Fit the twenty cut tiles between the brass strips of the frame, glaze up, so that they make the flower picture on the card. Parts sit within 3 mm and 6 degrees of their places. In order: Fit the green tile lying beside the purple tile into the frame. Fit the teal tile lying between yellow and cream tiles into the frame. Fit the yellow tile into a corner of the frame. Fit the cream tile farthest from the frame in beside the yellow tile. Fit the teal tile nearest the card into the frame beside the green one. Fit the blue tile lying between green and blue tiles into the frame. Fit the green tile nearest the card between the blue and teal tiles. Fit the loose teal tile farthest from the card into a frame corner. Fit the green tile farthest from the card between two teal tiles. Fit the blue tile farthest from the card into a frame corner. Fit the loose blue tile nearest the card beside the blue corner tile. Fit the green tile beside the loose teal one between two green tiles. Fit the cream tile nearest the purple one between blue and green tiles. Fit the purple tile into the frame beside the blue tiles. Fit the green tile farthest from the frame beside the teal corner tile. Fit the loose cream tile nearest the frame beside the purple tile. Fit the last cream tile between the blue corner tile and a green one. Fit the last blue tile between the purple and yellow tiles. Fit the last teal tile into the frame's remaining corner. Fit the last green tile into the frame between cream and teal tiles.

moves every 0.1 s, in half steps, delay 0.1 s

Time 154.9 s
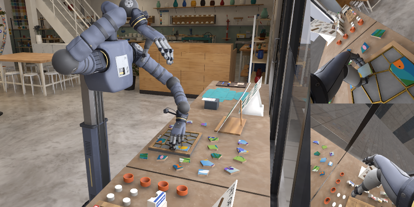C517 R500537501500600500591500459096t515488623i521606624m504606625r487607622l472604602e417536488 L525668582500600500538500592044t515483624i524424625m506424626r490458558l478459552e528601679

Lm500498500r500500502l500502502
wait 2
Lr500500502l501500501
hold
Lr500501501l500499501
hold
L503490499t500508500i500492500m500492500r500500502l500500502
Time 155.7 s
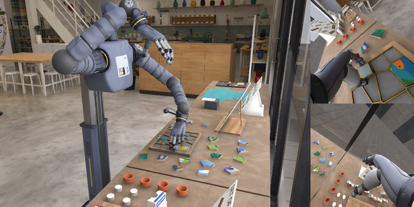C517 R500537501500600500591500459096t515488623i521606624m504606625r487607622l472604602e417536488 L525668582500600500538500592047t515484624i524423625m506422626r490459561l478460555e528601679

L505470498500496500500t500516500i500484500m500484500r500501503l501501502
L522456493500486500500t500514500r500501503l501501503
L544456484500474500500r500500502
L564468476500464500500r500500502l500500502
L578482473500454500500
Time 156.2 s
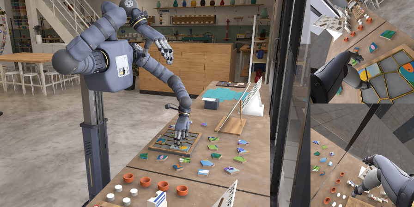C517 R500537501500600500591500459096t515488623i521606624m504606625r487607622l472604602e417536488 L534659579500600500521500598078t515500625i524407625m506406626r490460565l479461559e530598679

L585492471500450500500
L587496470500448500500
L585500469500448500500
L585506469499448497500
L585514469499450497500
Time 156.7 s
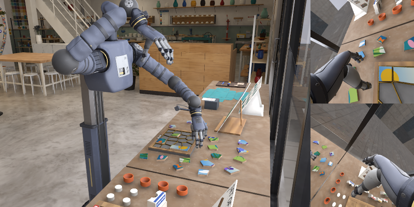C517 R500537501500600500591500459096t515488623i521606624m504606625r487607622l472604602e417536488 L557658570499600500473500596078t515500625i524407625m506406626r490460566l478461560e530599670

L583522470501450498500
L575528474501454498500
L564530476501462498500
L547530483501472498500
L529526489499482497500
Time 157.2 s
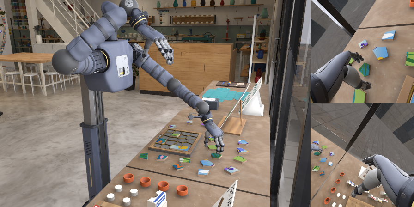C517 R500537501500600500591500459096t515488623i521606624m504606625r487607622l472604602e417536488 L575665564499600500440499580078t515500625i524407625m506406626r490460566l478461560e527599654

L514520497
L504510499501498498500
hold
hold
hold
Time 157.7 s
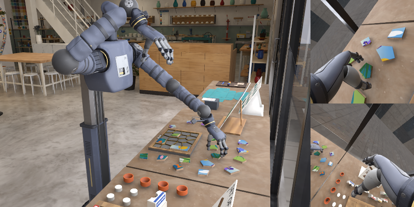C517 R500537501500600500591500459096t515488623i521606624m504606625r487607622l472604602e417536488 L577667563500600500437500577078t515500625i524407625m506406626r490460566l478461560e526599651

L503514499
L505528498
L503524497
L501512498
L500504500
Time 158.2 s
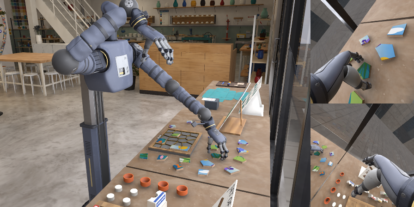C517 R500537501500600500591500459096t515488623i521606624m504606625r487607622l472604602e417536488 L578672563500600500437500577078t515500625i524407625m506406626r490460566l478461560e525599648

L499502502
hold
hold
Lt500496500i500504500m500504500
Lt500489500i500512500m500512500
Lt500489500i500512500
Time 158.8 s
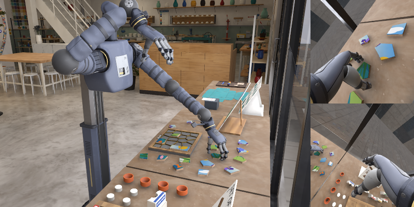C517 R500537501500600500591500459096t515488623i521606624m504606625r487607622l472604602e417536488 L578672563500600500437500577077t515499625i524408625m506407626r490460566l478461560e524600647

Lt500489500i500512500m500512500
Lt500490500i500505500m500505500
Lt500502500i499500500m500506500
Lt501499500i499502500m500501499
Lt501495500i499505500m500502499r500500497l501500498
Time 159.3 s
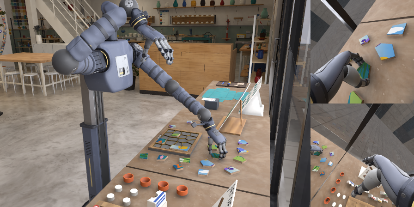C517 R500537501500600500591500459096t515488623i521606624m504606625r487607622l472604602e417536488 L578672563500600500437500577052t514488625i524419626m506422626r490460566l478461560e524600648

hold
Lt500492499i500505499m500503499r500500497l501500497
Li500505499r500500497
Li500506499m500503500r500500497l500500497
Lr500500497
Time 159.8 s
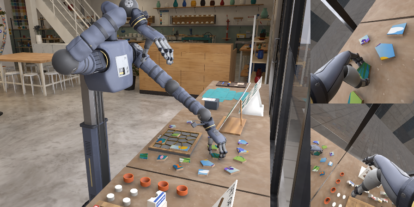C517 R500537501500600500591500459096t515488623i521606624m504606625r487607622l472604602e417536488 L578672563500600500437500577050t514487624i523421625m506424625r490460562l479461556e524600648

L500496500500502500500r500499497l500499498
L497480503500504500500
L492464510500506500500e519494536
L480452525500516500500t501492500i500505500r499499499l500499499e525492562
L466448541499528502500e523494583
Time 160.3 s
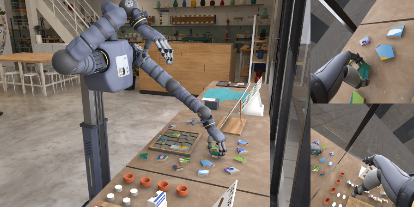C517 R500537501500600500591500459096t515488623i521606624m504606625r487607622l472604602e417536488 L577668563500600500439500579050t514488624i524421625m506424625r490459559l479460554e526599651

L453454555499536502500e519494594
L445464563499542502500e517492595
L442472566499544502500e512488589
L442478566499546502500
L442482566501546503500
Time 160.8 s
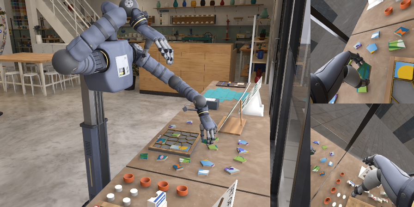C517 R500537501500600500591500459096t515488623i521606624m504606625r487607622l472604602e417536488 L563657580501600500472501596050t514487625i524421626m506424625r490458558l478459553e531596680

L442486566501546503500
L442490566499546502500
L442496566499546502500
L442500566500548500500
L442502566502548501500
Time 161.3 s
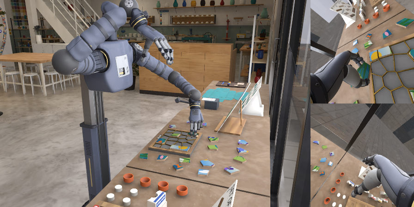C517 R500537501500600500591500459096t515488623i521606624m504606625r487607622l472604602e417536488 L549654596501600500510500600050t514487625i524421626m506424625r490458558l478459553e530593694

L441506568501546503500
L442510566499546502500
L442514566499546502500t502493499r500499499l500500499
L444516567501546503500
L445520565502544501500
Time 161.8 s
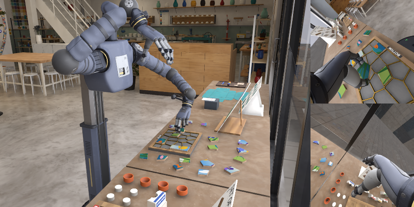C517 R500537501500600500591500459096t515488623i521606624m504606625r487607622l472604602e417536488 L533656614501600499551500586050t515488625i524421626m506424625r490458558l478459553e527590707

L449522560500542500500e491490526
L456522552499536502500
L464520540501528503500
L475520527502518501500
L488518517500510500500
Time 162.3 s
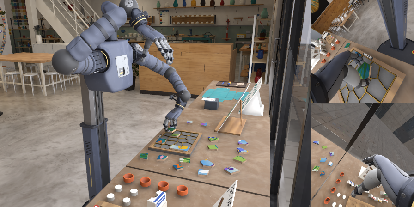C517 R500537501500600500591500459096t515488623i521606624m504606625r487607622l472604602e417536488 L520662629500600500579500562050t516488624i524421626m506424625r490458557l478459552e523589714

L494510506500506500500
L497504501
hold
hold
hold
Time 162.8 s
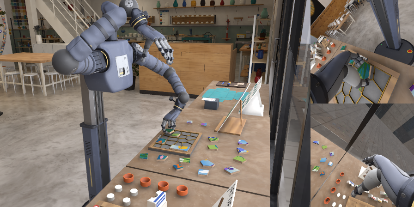C517 R500537501500600500591500459096t515488623i521606624m504606625r487607622l472604602e417536488 L519664631500600500581500559050t516488624i524421626m506424625r490458557l478459552e523589714

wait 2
L499502502t499493499m500502499
L497506501500498500500
L499512502
L500518500
L500516500
L500508500t502493500
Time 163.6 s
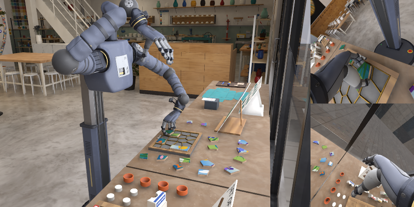C517 R500537501500600500591500459096t515488623i521606624m504606625r487607622l472604602e417536488 L519667631500600500580500559050t514488624i524421626m506424625r490458557l478459552e522591713

L500502500
hold
hold
L500500500t500496500i500503500m500501500
Lt499500500i500501500m500500501
Lt500501500i500498500m500498500
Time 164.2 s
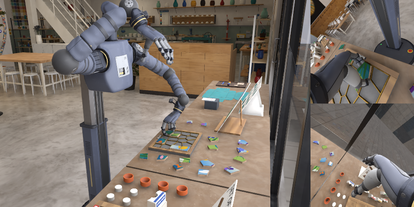C517 R500537501500600500591500459096t515488623i521606624m504606625r487607622l472604602e417536488 L519668631500600500580500559050t515488624i524421626m506424625r490458557l478459552e522591713

Lt500503500i500497500m500497500
Lt500504500i500496500m500496500
Lt500502500m500494500r500501501l500500501
Lr500502503
Lt500499500m500497500r500503504l501502505
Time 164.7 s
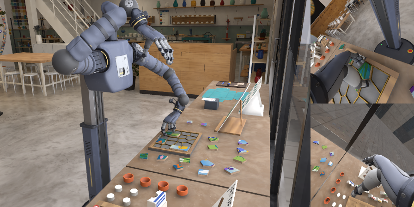C517 R500537501500600500591500459096t515488623i521606624m504606625r487607622l472604602e417536488 L519668631500600500580500559059t515492624i524417626m506419625r490458557l478459552e522591713

Lr500501506
Li499500500m500499500l500500503
Lr500499503l500500503
Lr500500502
Lr500500502
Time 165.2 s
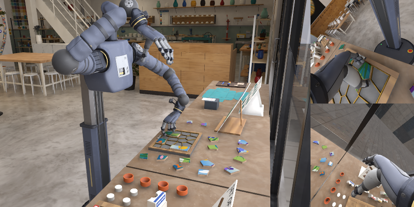C517 R500537501500600500591500459096t515488623i521606624m504606625r487607622l472604602e417536488 L519668631500600500580500559060t515491624i523416626m506416625r490460565l478461559e522591713

R500496500e497490501 L500496500l501500501
R500484500e496478501 L500484500e501482498
R499466502e498466499 L500468500e501466498
R497452501e502456501 L500454500e502456501
R497446501e506452500 L497446501e501454503
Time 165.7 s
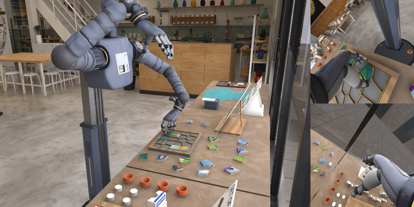C517 R500530501500600500591500459096t515488623i521606624m504606625r487607622l472604602e416529488 L519661631500600500580500559060t515491624i523416626m506416625r490460566l479461560e522585713

R500450500e504454499 L499450502e501454503
R502456501e502456501 L500456500e500456500
R500458500e500458500 L500458500e501458498
R500462500e498460499 L500462500e501460498
R500476500e494466500 L500474500e499466496
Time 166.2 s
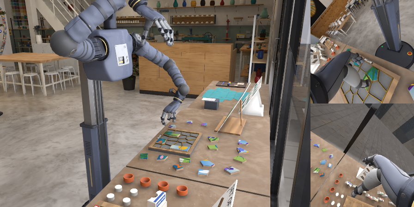C517 R500518501500600500591500459096t515488623i521606624m504606625r487607622l472604602e417517488 L519649631500600500580500559060t515491624i523416626m506416625r490460566l479461560e523573713

R500490500
hold
hold
hold
hold
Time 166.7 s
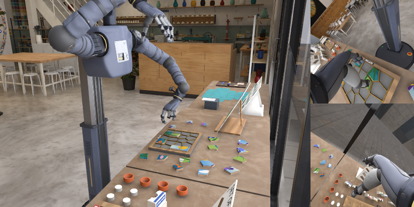C517 R500517501500600500591500459096t515488623i521606624m504606625r487607622l472604602e416515488 L519648631500600500580500559060t515491624i523416626m506416625r490460566l479461560e522571713

B500500499
B500500493
B500500482
B500500469
R495500496 L499498497 B500500458
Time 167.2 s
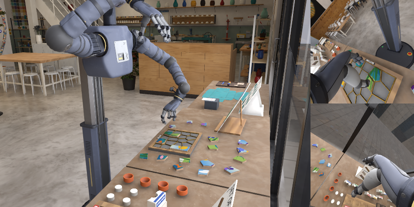C517 R494517498500600500589500454096t515488623i521606624m504606625r487607622l472604602e409515489 L519648626500600500583500555060t515491624i523416626m506416625r490460566l479461560e526570708

B500500449
B500500441
B500500434
L498500499 B500500429
R497500501 B500500425
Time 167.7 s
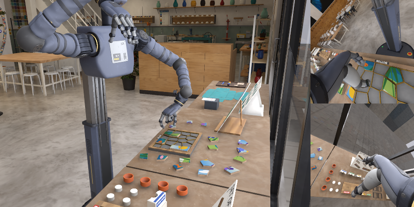C517 R462517486500600500576500435096t515488623i521606624m504606625r487607622l472604602e378515496 L516647605500600500594500535060t515491624i523416626m506416625r490460566l479461560e542571683

B500500422
B500500421
B500500423
L500500500500502500500 B500500426
B500500430
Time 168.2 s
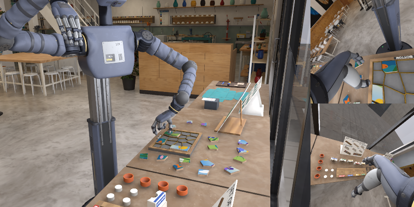C517 R419517481500600500554500416096t515488623i521606624m504606625r487607622l472604602e342515515 L505648580500600500600500506060t515491624i523416626m506416625r490460566l479461560e553571647

R502498501 L502500501500500500500 B500500436
B500500445
B500500454
R504500501 B500500464
L501498503 B500500474
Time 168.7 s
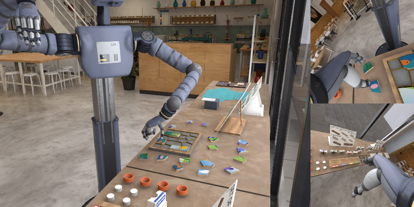C517 R391517485500600500537500407096t515488623i521606624m504606625r487607622l472604602e321515534 L494648565500600500599500486060t515491624i523416626m506416625r490460566l479461560e554571621

B500500486
R504498499 L504500501
hold
hold
hold
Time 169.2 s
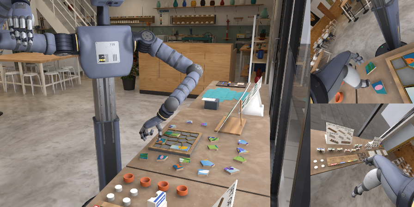C517 R388517486500600500535500406096t515488623i521606624m504606625r487607622l472604602e319515536 L493647564500600500599500484060t515491624i523416626m506416625r490460566l479461560e554570619

hold
hold
L511500500500490500500t500504500i500495500m500495500
L523504500500478500500
L538508501500464500500
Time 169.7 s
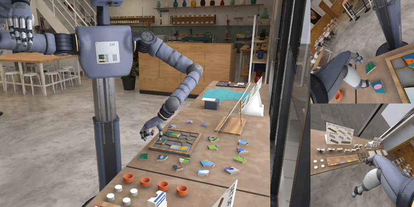C517 R388517486500600500535500406096t515488623i521606624m504606625r487607622l472604602e319515536 L495648563500600500600500492066t515494624i523412626m506412625r490460566l479461560e555570621

L549512500500452500500
L558514499500444500500
L559518500500442500500
L561518501498440499500
L561518501498440499500
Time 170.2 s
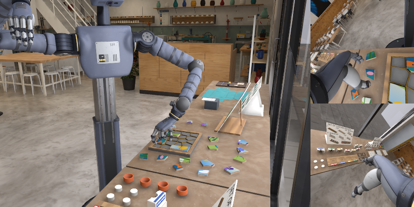C517 R388517486500600500535500406096t515488623i521606624m504606625r487607622l472604602e319515536 L509651563500600500593500536068t515495624i523412626m506411625r490460566l479461560e558566632

L564516500500440500500
L566514500500440500500
L570512502499442497500
L571510502499444497500
L573510503500444500500
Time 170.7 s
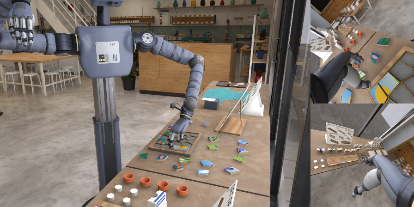C517 R388517486500600500535500406096t515488623i521606624m504606625r487607622l472604602e319515536 L529655564500600500555500583068t515495624i523412626m506411625r490460566l479461560e560559643

L576508506500444500500
L578504507500444500500
L580504508500446500500
L578504507500446500500
L578504507500444500500
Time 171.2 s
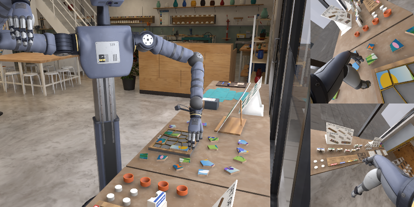C517 R388517486500600500535500406096t515488623i521606624m504606625r487607622l472604602e319515536 L550657566500600500507500600068t515495624i523412626m506411625r490460566l479461560e559558650

L578506507501444498500
L578508507501444498500
L578508507499442497500
L576510508498442499500
L573512509500442500500
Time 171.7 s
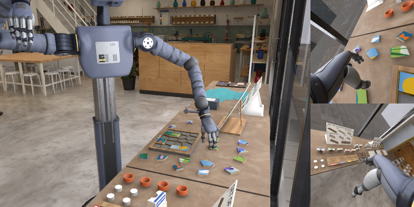C517 R388517486500600500535500406096t515488623i521606624m504606625r487607622l472604602e319515536 L569658567500600500460500592068t515495624i523412626m506411625r490460566l479461560e554565656

L572512507503442499500
L570512506503442499500e473546486
L570512506500442500500e476544477
L570512506500442500500e475544468
L568512505501440498500e477544458
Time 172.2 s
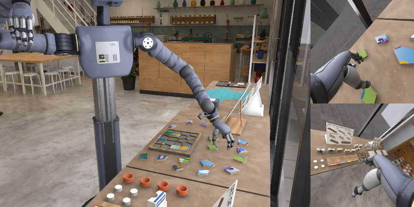C517 R388517486500600500535500406096t515488623i521606624m504606625r487607622l472604602e319515536 L589662570500600500419500558068t515495624i523412626m506411625r490460566l479461560e547577654

L568512505501440498500
L568512505500442500500
L566512505500444500500
L564514504501444498500
L556512503503452499500
